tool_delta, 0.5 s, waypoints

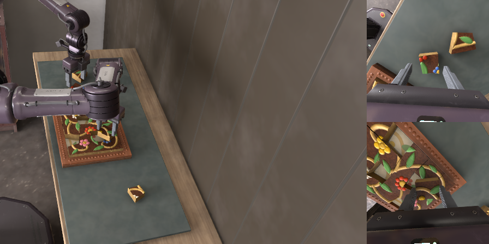R -84 1147 1150, 0 100 0, 92 0 -38, 52. L -249 1167 1440, 0 100 -1, 58 1 82, 71. Base. Camera 1245, 12 67 73, 98 -18 0

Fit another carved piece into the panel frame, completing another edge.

R598446506500501586490 L565581512499500470500 B500500500
